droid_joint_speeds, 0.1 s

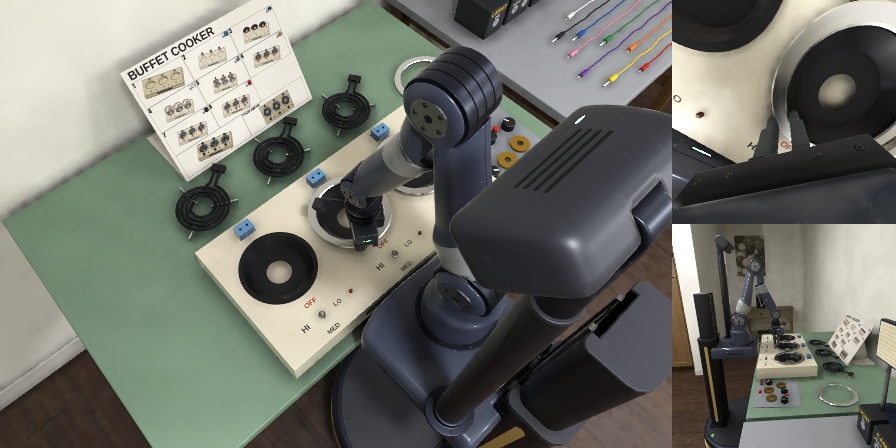R joints -6 25 128 0 26 -52, 312 28 90, 1 0 -100, 86 -52 1, 18. Torso joints 530. Base. Camera -62 429 1118, 37 -33 -87, -66 -75 0

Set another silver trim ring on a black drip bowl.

[0.00, 0.00, 0.00, 0.00, 0.00, 0.00, 0.73, 0.000, 0.000, 0.000, 0.00]
